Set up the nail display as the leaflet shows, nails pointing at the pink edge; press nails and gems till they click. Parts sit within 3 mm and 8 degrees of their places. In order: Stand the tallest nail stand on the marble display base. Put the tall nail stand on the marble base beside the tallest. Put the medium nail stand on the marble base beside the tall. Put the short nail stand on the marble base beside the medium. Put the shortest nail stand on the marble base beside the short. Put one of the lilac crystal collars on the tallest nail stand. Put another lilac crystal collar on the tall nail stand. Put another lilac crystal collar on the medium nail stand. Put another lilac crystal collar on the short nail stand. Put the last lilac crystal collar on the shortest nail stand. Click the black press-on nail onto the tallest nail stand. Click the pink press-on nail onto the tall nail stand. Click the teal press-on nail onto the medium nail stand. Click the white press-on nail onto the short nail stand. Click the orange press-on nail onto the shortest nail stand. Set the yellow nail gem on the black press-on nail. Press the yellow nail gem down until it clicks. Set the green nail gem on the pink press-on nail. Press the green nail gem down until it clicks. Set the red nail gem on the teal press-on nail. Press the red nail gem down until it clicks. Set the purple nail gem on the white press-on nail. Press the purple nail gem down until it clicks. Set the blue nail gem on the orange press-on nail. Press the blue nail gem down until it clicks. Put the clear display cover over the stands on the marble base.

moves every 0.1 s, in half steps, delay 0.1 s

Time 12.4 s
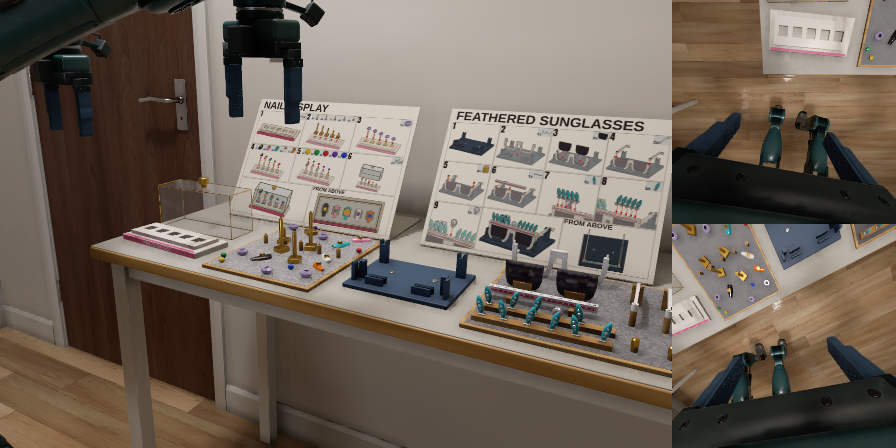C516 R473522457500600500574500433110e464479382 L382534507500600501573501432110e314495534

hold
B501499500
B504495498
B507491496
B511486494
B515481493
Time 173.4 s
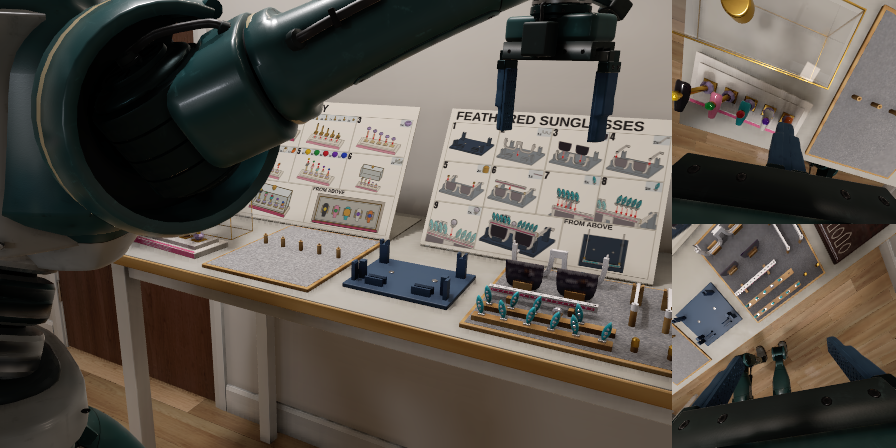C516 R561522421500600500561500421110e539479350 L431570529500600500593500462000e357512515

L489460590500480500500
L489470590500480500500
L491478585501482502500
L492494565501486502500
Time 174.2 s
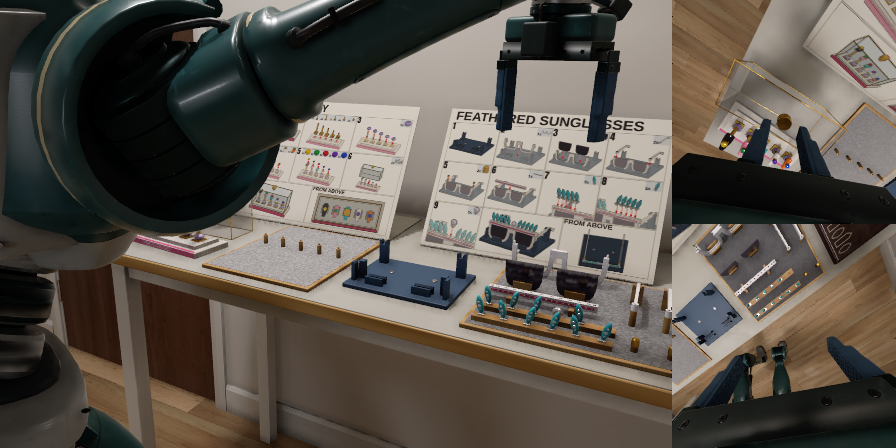C516 R561522421500600500561500421110e539478350 L427561558500600499599500483035e363511519

hold
hold
hold
L500522500
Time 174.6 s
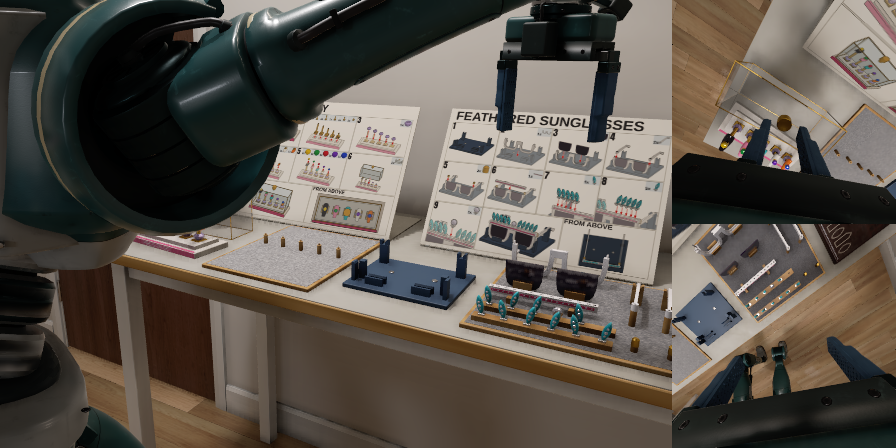C516 R561522421500600500561500421110e540479350 L427561558500600500599500483035e363511519

L502540499
L500536500
L500520500
L500510500
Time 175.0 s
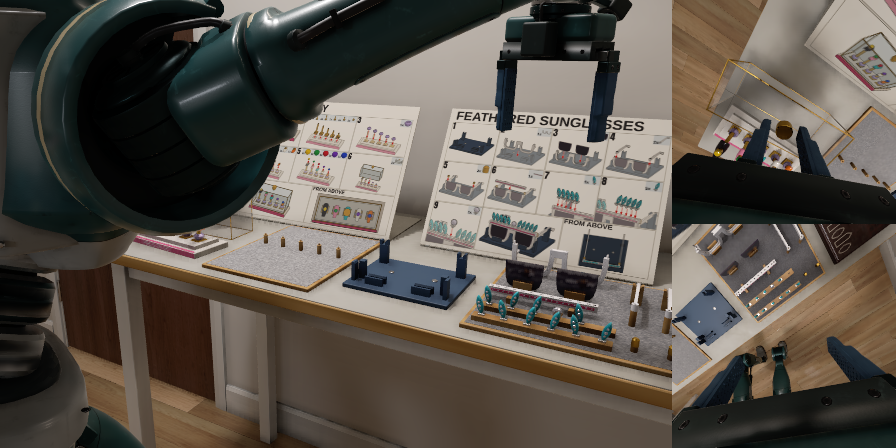C516 R561522421500600500561500421110e540479350 L427567558500600500599500483035e363512519

hold
hold
L500500500500500500477
hold
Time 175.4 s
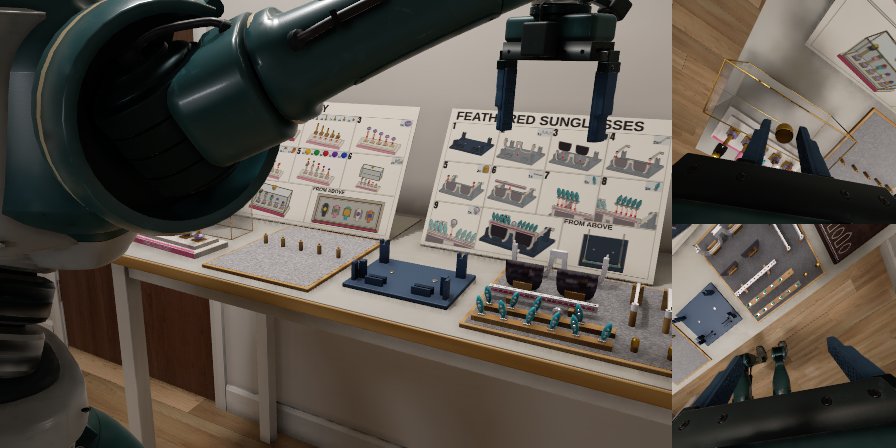C516 R561522421500600500561500421110e540479350 L427569558500600500599500483035e363512519

hold
hold
hold
hold
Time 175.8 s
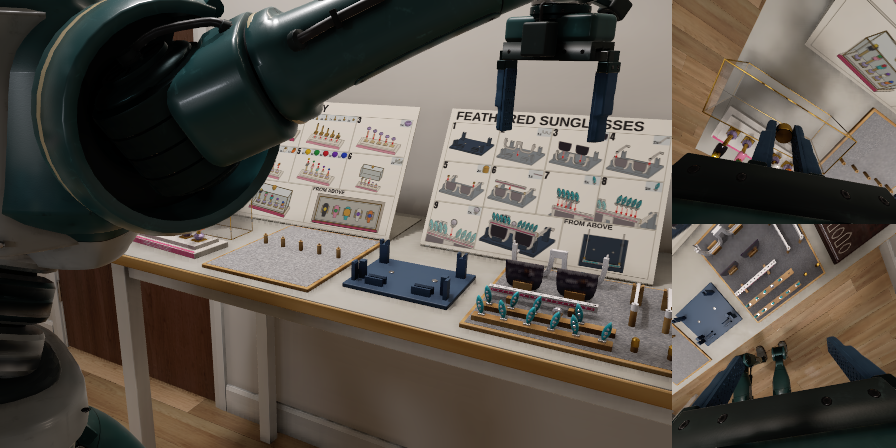C516 R561522421500600500561500421110e540479350 L427569558500600500599500483021e363512519

L500496500
L500478500
L502454499
L502424499
L501404497
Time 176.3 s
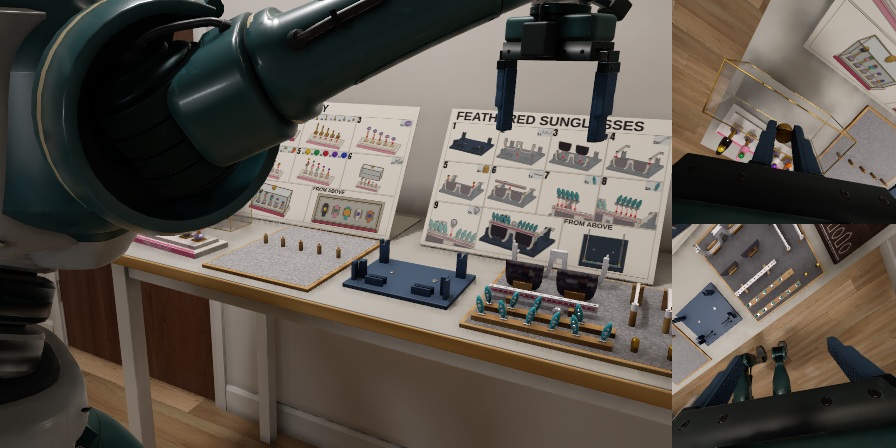C516 R561522421500600500561500421110e540479350 L427562558500600500599500483021e363511519

L498402497
L495414489
L484442465500504500500
L473466436500508500500
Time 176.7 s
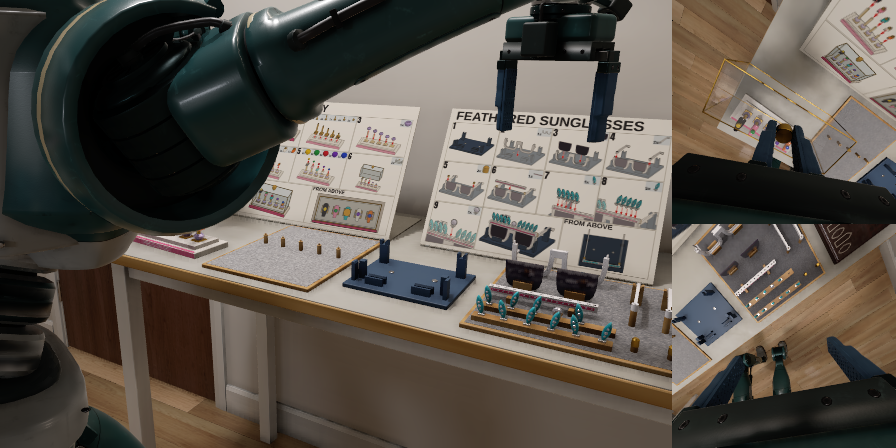C516 R561522421500600500561500421110e540479350 L427543556500600500599500483021e365509519

L462486415500510500500
L459500407500510500500
L464516419498508501500
L476534441498506501500
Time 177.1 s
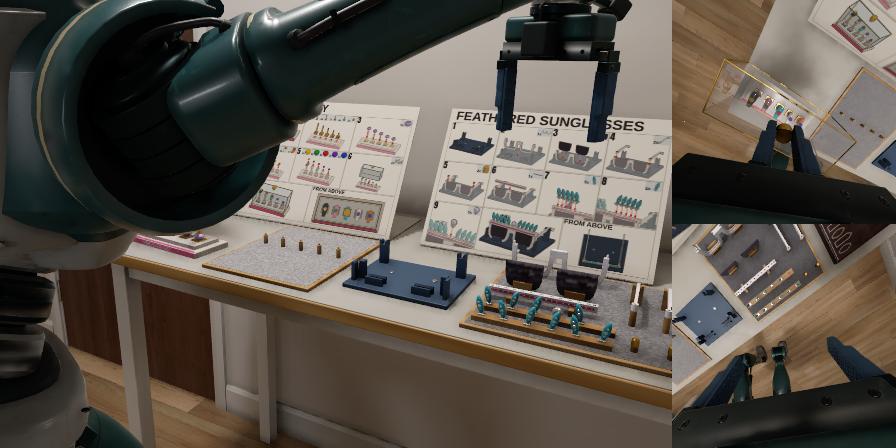C516 R561522421500600500561500421110e540479350 L419541538500600501597500476021e354510513

L487560468
L495580489e479510483
Re500504500 L499574498e489510490
L500556500
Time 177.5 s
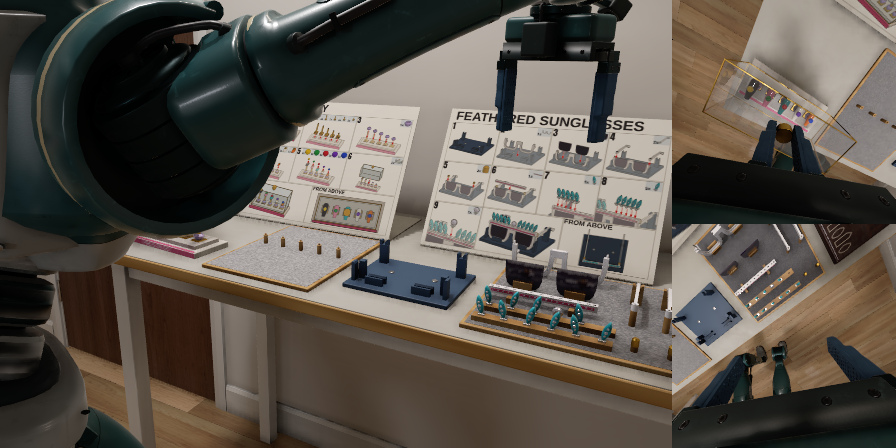C516 R561522421500600500561500421110e540480350 L417555533499600500597501474021e347512507

L500528500
L500510500
hold
hold
L500506500
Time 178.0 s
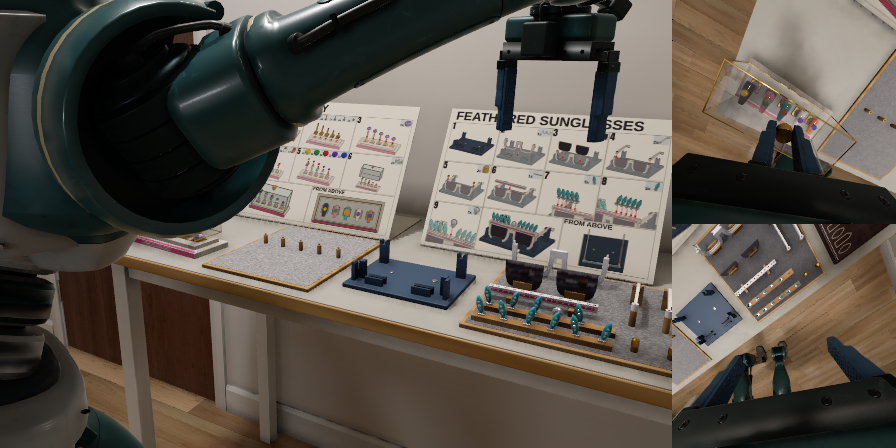C516 R561522421500600500561500421110e540480350 L417561533499600500597501474021e347513506

L500512500
L500516500
L500514500
L500514500
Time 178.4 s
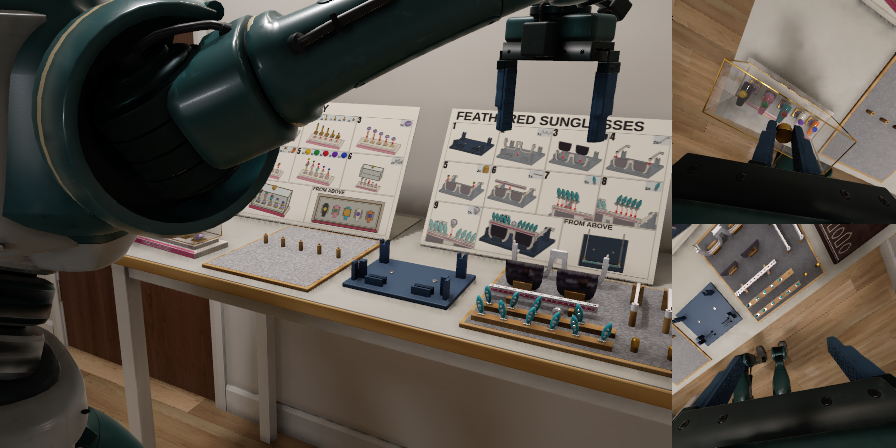C516 R561522421500600500561500421110e540480350 L417563533499600500597501474021e346513506

L500512500
hold
hold
hold
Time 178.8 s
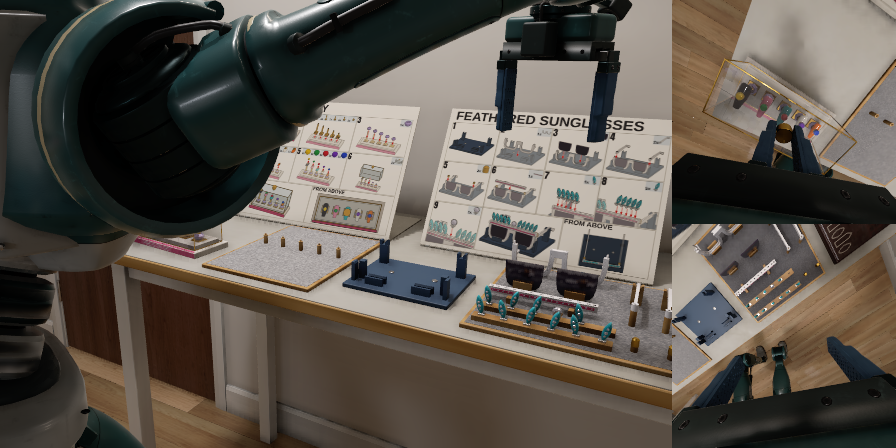C516 R561522421500600500561500421110e540480350 L417566533500600500597500474021e346513506

L500502500500500500510
L500502500500500500506
hold
hold
L500490500
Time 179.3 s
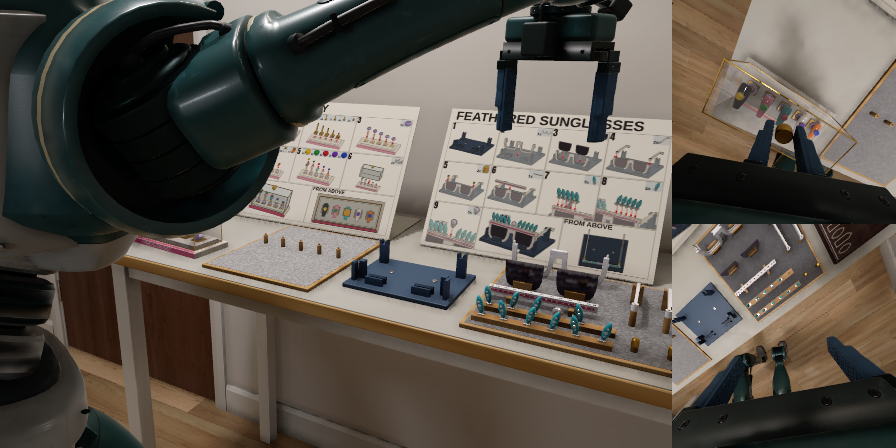C516 R561522421500600500561500421110e540480350 L417566533500600500597500474027e346513506

L499470498
L499454491
L497444481
L493440467
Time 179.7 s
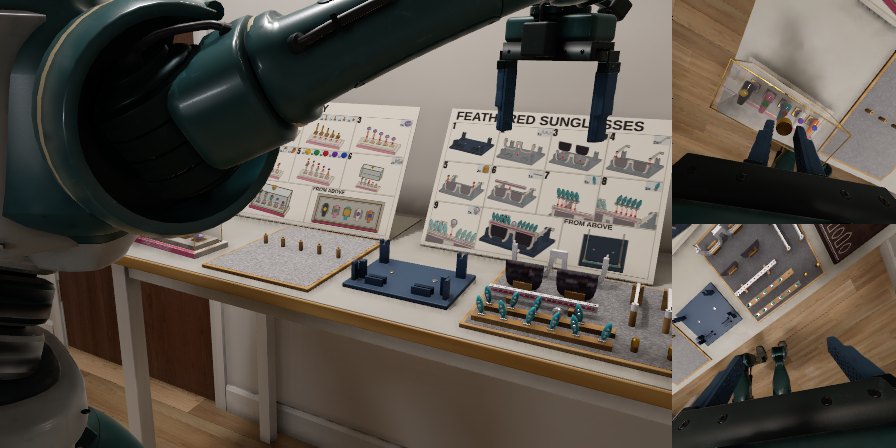C516 R561522421500600500561500421110e540480350 L417560532500600500597500474027e346512506

L490440454
L491442453
L492452462
L494468476
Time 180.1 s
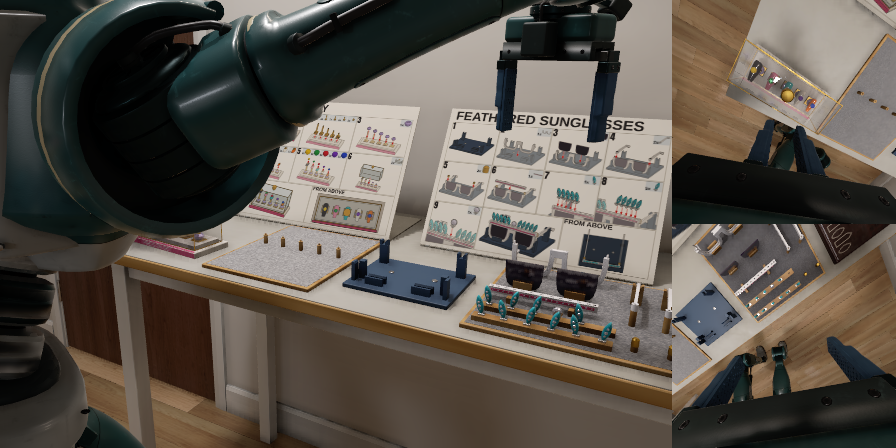C516 R561522421500600500561500421110e540480350 L415548524500600501597500474027e345513505

L497486488
hold
hold
L501500502
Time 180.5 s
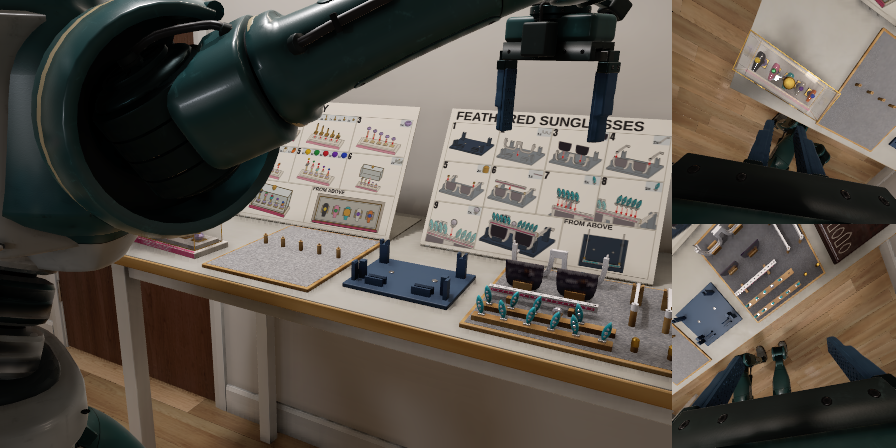C516 R561522421500600500561500421110e540480350 L414543520500600500597500475027e345513505

hold
hold
hold
hold
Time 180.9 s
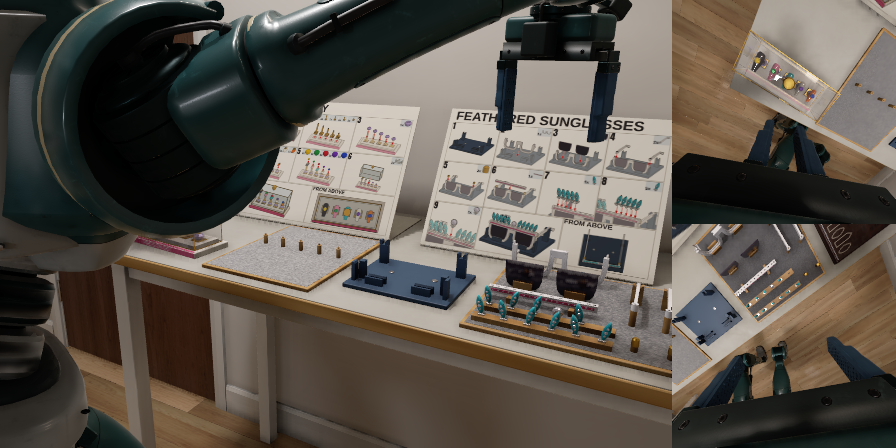C516 R561522421500600500561500421110e540480350 L414543521500600500597500475027e345513505

hold
hold
hold
hold
